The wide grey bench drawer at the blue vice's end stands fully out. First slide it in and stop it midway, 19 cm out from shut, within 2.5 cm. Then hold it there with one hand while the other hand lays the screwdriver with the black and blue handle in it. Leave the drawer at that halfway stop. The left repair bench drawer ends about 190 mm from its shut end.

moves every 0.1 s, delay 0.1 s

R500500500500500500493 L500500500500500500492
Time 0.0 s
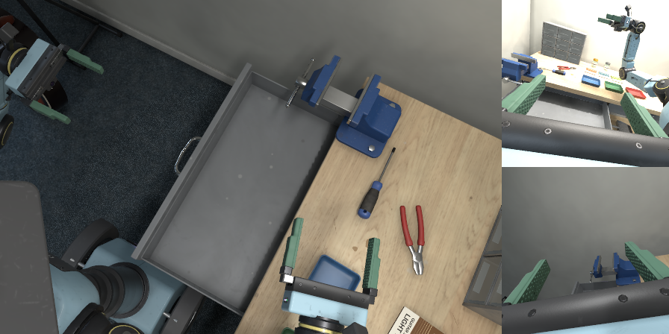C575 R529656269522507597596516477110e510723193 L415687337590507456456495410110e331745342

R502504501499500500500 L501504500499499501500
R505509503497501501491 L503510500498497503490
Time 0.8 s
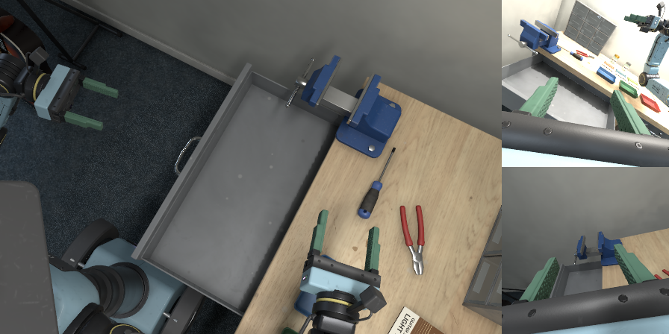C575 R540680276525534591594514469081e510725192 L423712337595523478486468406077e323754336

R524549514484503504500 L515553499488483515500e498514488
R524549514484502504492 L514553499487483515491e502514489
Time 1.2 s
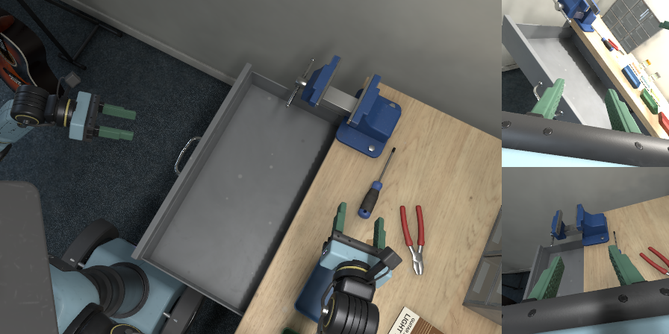C575 R551702282526556579592511462066e510721190 L429735336591542496519452415060e323761330

R525549512484503503500e506493516 L513554499487483516500
R525549512484503503493e506505527 L513554499487483516492
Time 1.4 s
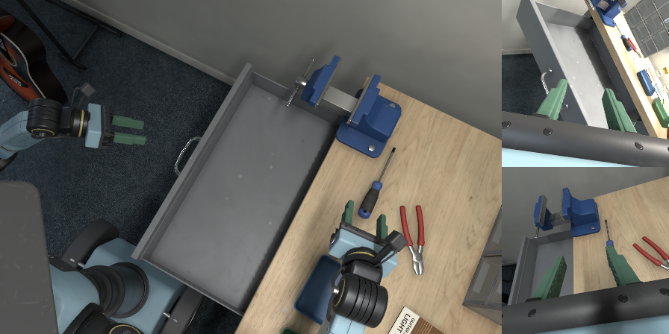C575 R555710284525564573591509460059e511719190 L431744336587550502531448421052e325763329

R525549513484503504500 L513553499488483515500
R524548513484503504500 L512553498488483515500
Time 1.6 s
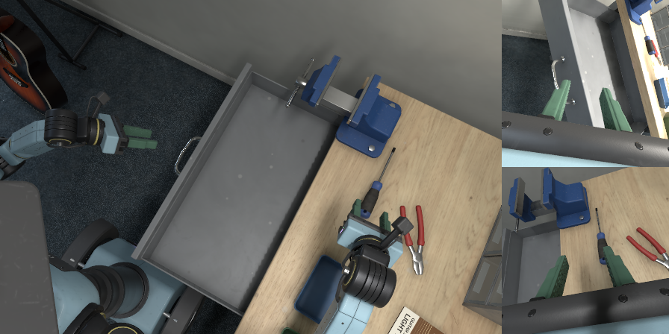C575 R562723287525575561590506456052e513721200 L435759336578562508551445434044e331767324

R521545512485502503500 L510550497488484514500
R518538510487502503500 L509543498490486512500
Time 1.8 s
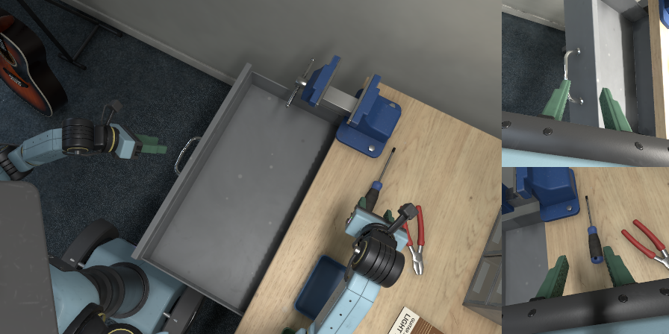C575 R567733290523582552589503455052e513723208 L437770335569571511564446446044e336769321

R514529507490502502500 L507533498492490510500
R510519505493502501500 L505522499495493507500
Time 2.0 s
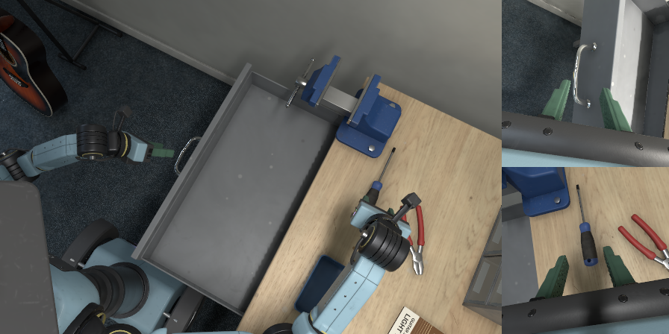C575 R569739291522586546588502453052e513723212 L438777335564576512571447453044e338770320

R506510503496501500500 L502511499498496504500
R502504501 L500504499499499501500
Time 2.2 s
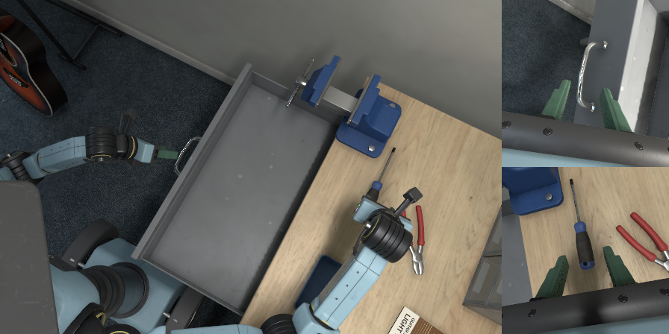C575 R571742292522588542588500452052e513723216 L439781334560579512576449458044e340771318

hold
hold
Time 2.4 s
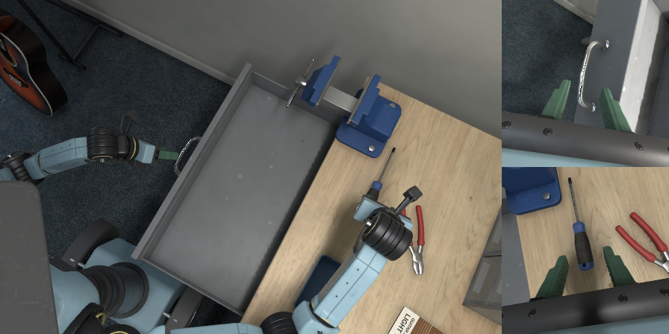C575 R571743292523588541588500452052e513723217 L439781334560579512576449459044e341771318

R500500501 L501500500
R500504502 L503503501
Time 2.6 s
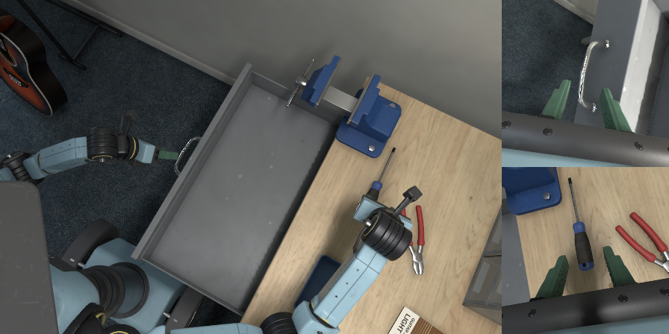C575 R571743292523588541588500452052e513723217 L439781334560579512576449459044e341771318

R501510504 L505507502
R502519506 L509513503
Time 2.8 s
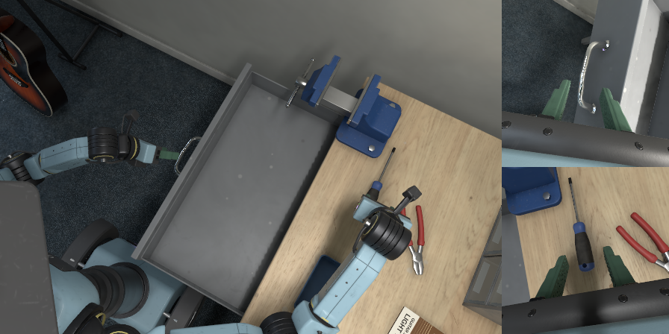C575 R571745293523588541588500452052e513724218 L440782335560579512576449459044e341771318

R502525509500501500500 L512519503
R502528510 L513521503
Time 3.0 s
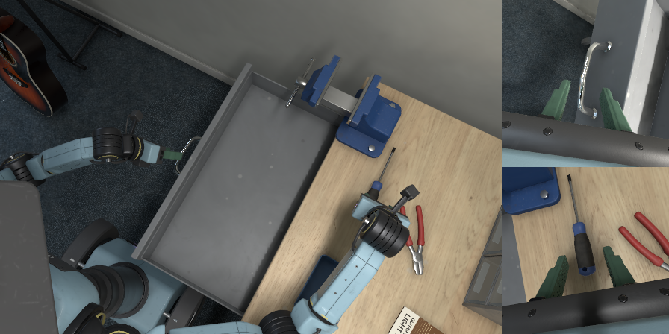C575 R572750295523588541588500452052e513726219 L443787336560579512576449459044e343771317

R502528510 L513520503
R501524508 L511516504
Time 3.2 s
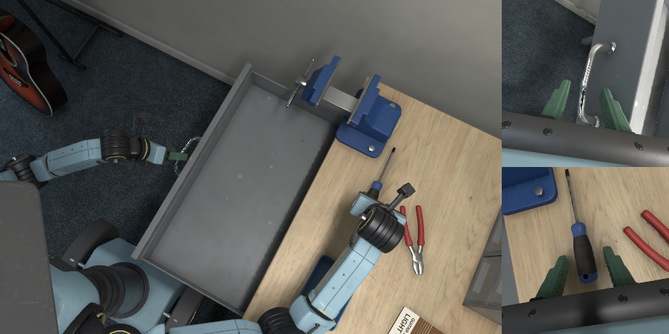C575 R572757297523588541588500452052e512728220 L446791336560579512576449459044e344772316

R502519506 L508513503
R501513505 L506509501
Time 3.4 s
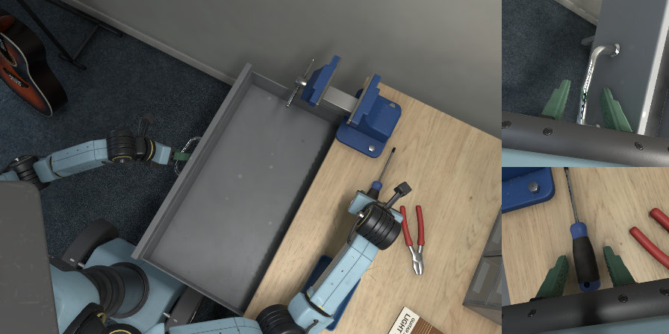C575 R573761298523588541588500452052e511729221 L448794337560579512576449459044e345772315

R500508503 L504506501
R500503501
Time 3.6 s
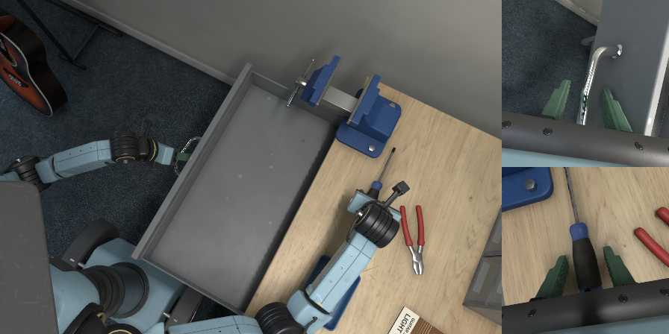C575 R573763299523588541588500452052e511730222 L449795337560579512576449459044e346772315

hold
hold
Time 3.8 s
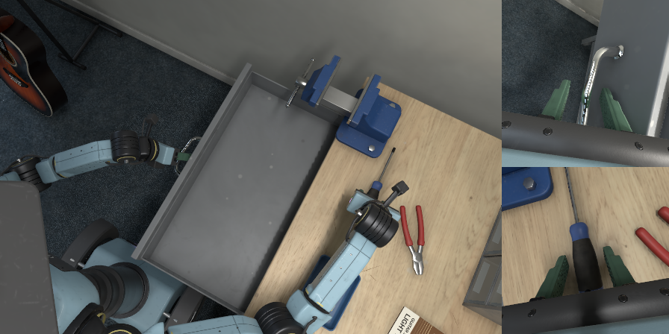C575 R573763299523588541588500452052e511730222 L449796337560579512576449459044e346772315

R500500500500500500460 L500500500500500500460
R500500500500501500460 L500500500500500500460
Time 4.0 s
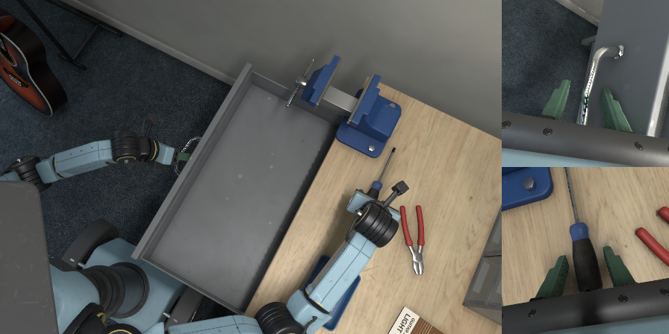C575 R573763299523588541588500452043e511730222 L449796337560579512576449459036e346772315

R500500500500501500460 L500500500500500500464
R500500500500500500490
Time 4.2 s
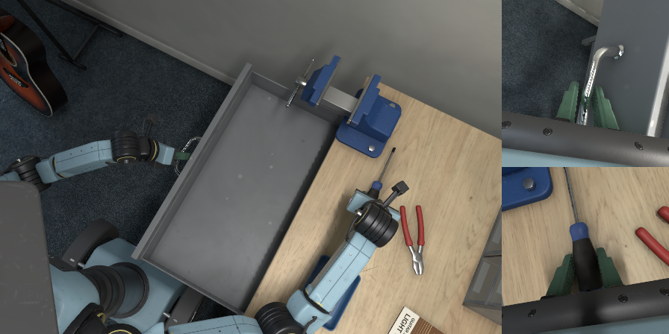C575 R573763299523588541587500451033e511730222 L449796337560579512576449459014e346772315

R500500500500500500490
R500500500500500500490
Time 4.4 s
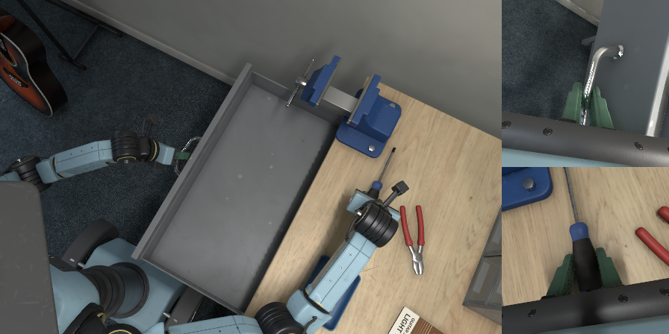C575 R573763299523588541587500451033e511730222 L449796337560579512576449459012e346772315

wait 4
R500495500 L503500498
R499490499 L507500496
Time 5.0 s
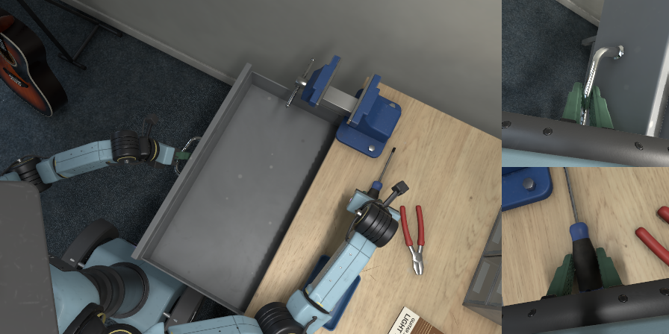C575 R573763299523588541587500451033e511730222 L449796337559580512576449460012e346772315

R495485498 L514500492
R490483496 L521500488
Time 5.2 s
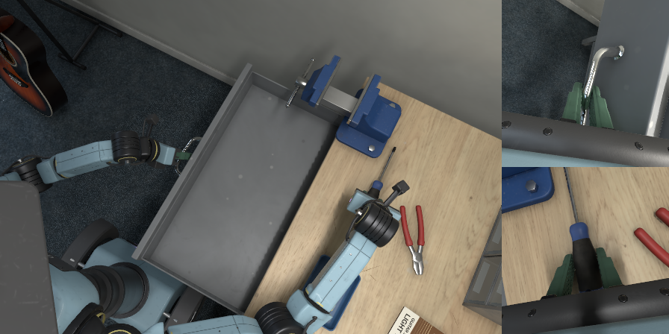C575 R572760299523588541587500451033e511729221 L450796336559580512576449460012e349772314

R481483493 L528500485
R471486490e500503475 L532500482
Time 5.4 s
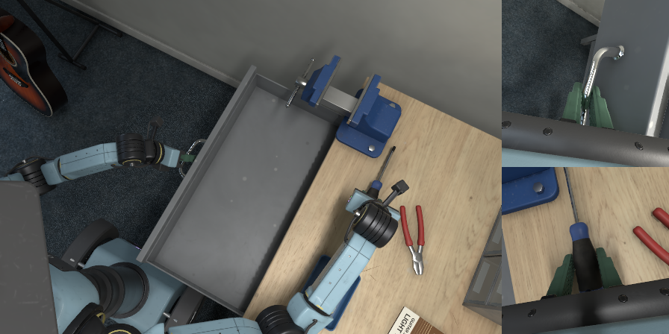C575 R569756298524588541587499451033e512729217 L455796334559580512577450460012e354771313

R461492486e499504467 L534500481e526490499
R453497484500499501500 L535500481e525484506
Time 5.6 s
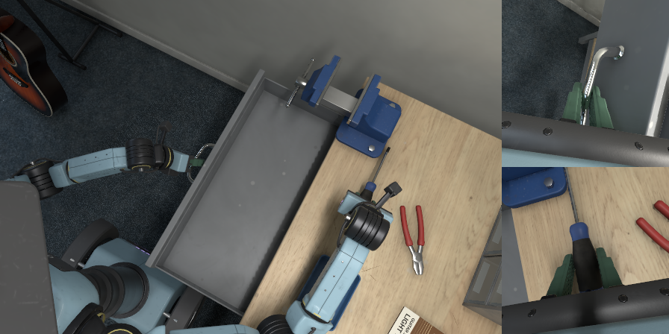C575 R562753295524588541587499451033e512729210 L462796330559580512577450460012e360769312

R449499483 L534500481e525480508
R448501482 L534500481e526478507
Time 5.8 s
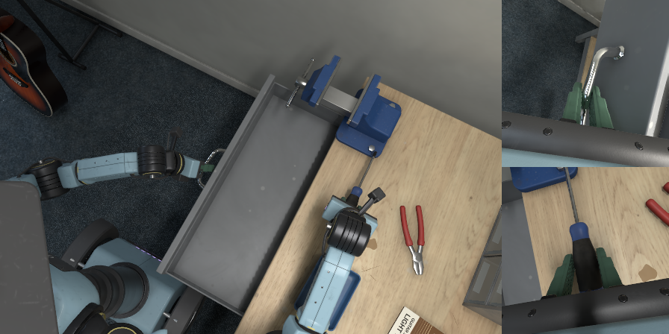C575 R551753292524588541587499451033e511728201 L470796326559580512577450461012e366765313

R449502482 L533500481e526477505
R449501482 L531500482e526477502
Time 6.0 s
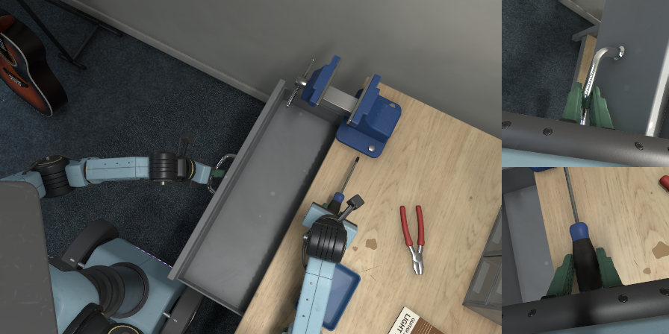C575 R543753288523588541587499451033e511727197 L475796323559580513577450461012e369762314

R449501483500499500500 L526500485e522479500
R449501483 L520500488e518483499
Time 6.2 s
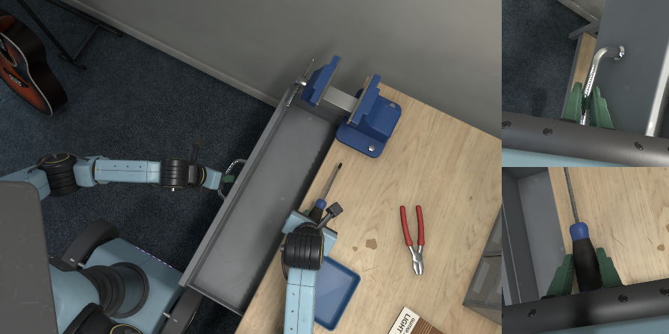C575 R532753284523588541587500451033e510721189 L482796319559580513577449461012e375757314

R450503484 L514500491e512488500
R452506485 L509500494e508492500
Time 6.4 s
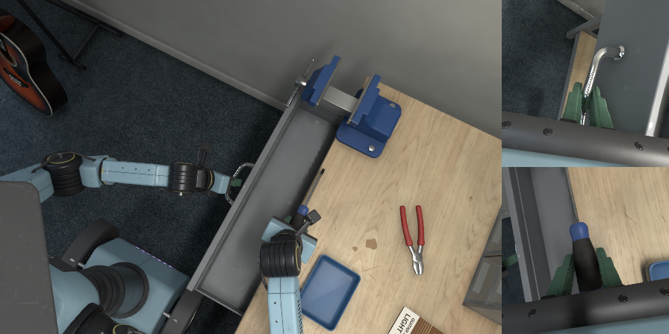C575 R518754280524588541588499452033e508703181 L487796316559580513577449461012e381752313

R461513487 L504500496e503496501
R471519489
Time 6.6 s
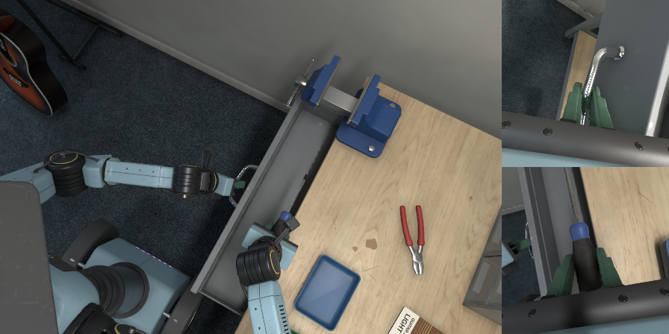C575 R508755276523588541588499452033e507695180 L489796316559580513577449461012e382750313

R482523493
R491522497
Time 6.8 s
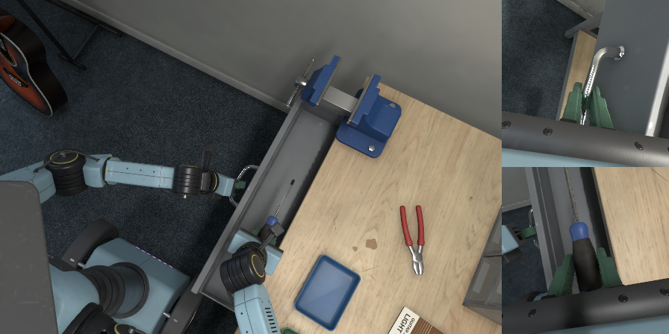C575 R503759275523588541588500452033e507695180 L489796316559580513577449461012e382750313

R497518499
R499513499
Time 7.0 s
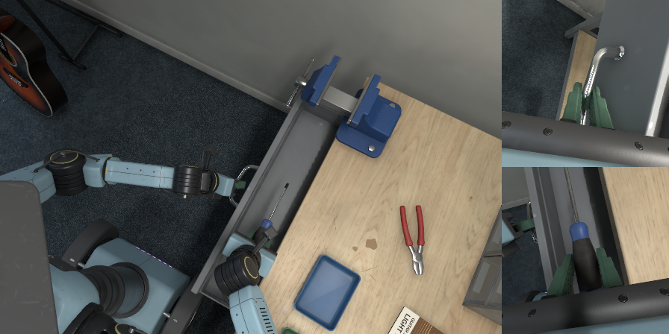C575 R501764274523588541588500452033e508698181 L489796316559580513577449461012e382750313

R500507499
hold
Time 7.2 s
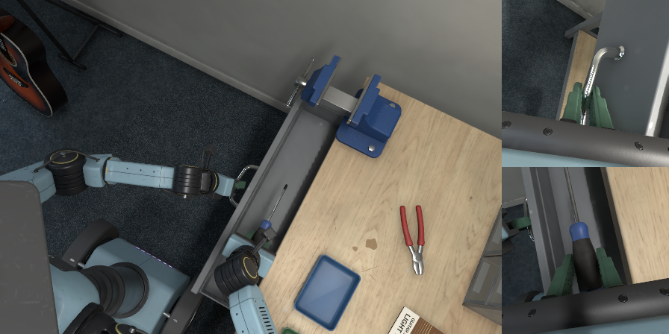C575 R501767274523588541588500452033e508700181 L489796316559580513577449461012e382750313

hold
R499501501
